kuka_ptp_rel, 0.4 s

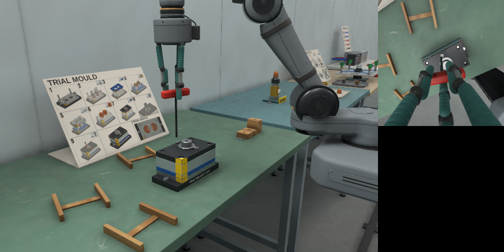R joints -36 3 24 58 -42 121 155, 508 287 241, 0 -1 -100, 26 -97 2, 29. Torso joints 696. Base. Camera -65 922 411, 60 -74 -30, -77 -63 -1

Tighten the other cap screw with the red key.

PTP_REL {A1 5.61, A2 -7.87, A3 -0.07, A4 -0.19, A5 0.69, A6 -0.19, A7 -42.47}
GRIP(20.3)
